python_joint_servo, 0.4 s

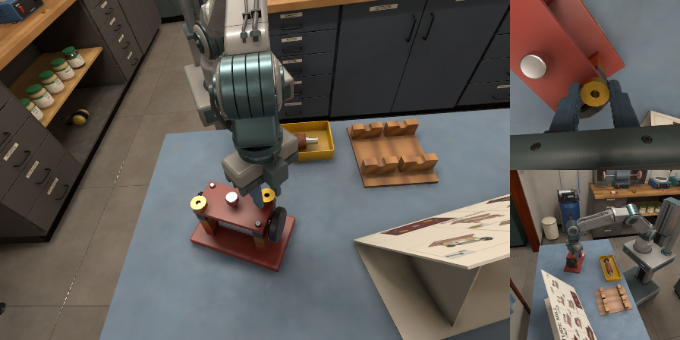R joints -13 43 -34 66 23 77 143, 679 -59 138, 1 -1 -100, -32 95 -1, 29. Torso joints 459. Camera 947 -120 548, -62 11 -77, 32 94 -12
arm.servo_j([-0.222, 0.758, -0.599, 1.147, 0.407, 1.338, 2.488])
arm.gripper.move(0.029)
torso.move(0.459)

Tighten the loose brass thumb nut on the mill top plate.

arm.servo_j([-0.205, 0.750, -0.559, 1.144, 0.368, 1.334, 2.306])
arm.gripper.move(0.044)
